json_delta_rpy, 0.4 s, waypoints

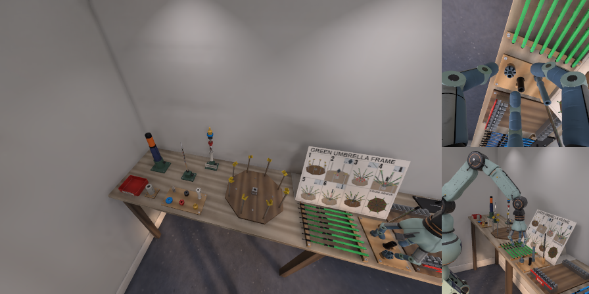R 359 -340 125, 0 1 -100, 99 -16 -1, 51, tips 0 -35 147, 28 16 147, -28 16 147. Base. Camera 54 230 740, 72 18 -67, 24 -97 0

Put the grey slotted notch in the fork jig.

{"arm": {"position": {"x": 3.9, "y": -43.9, "z": -55.6}, "rotation": {"roll": -0.2, "pitch": -0.4, "yaw": -15.4}, "grip": 0.33, "thumb": {"thumb_x": 0.0, "thumb_y": 2.9, "thumb_z": -0.4}, "index": {"index_x": -0.9, "index_y": -0.6, "index_z": -0.3}, "middle": {"middle_x": 0.9, "middle_y": -0.6, "middle_z": -0.3}}, "base": {"forward": -0.1, "left": -0.2, "turn_left": 0.0}}
